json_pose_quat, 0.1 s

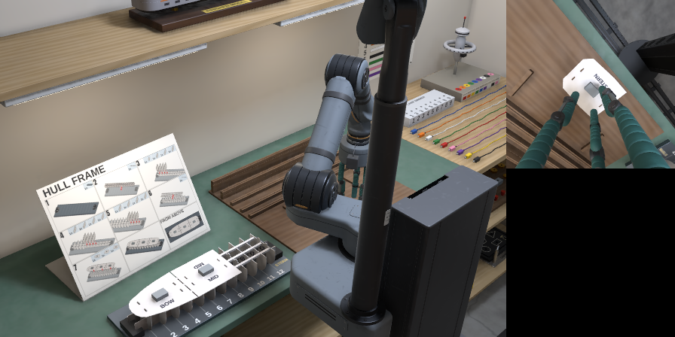R 361 -289 64, 0 0 -100, -100 0 0, 48. Base. Camera -621 943 1125, 64 -55 -53, -65 -76 1
{"arm": {"position": [0.361, -0.289, 0.064], "rotation": [0.002, 0.708, -0.706, 0.001], "gripper": 0.048}, "base": [0.000, 0.000, 0.000]}

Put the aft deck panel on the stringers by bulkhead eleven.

{"arm": {"position": [0.361, -0.293, 0.059], "rotation": [0.004, 0.709, -0.706, 0.004]}}
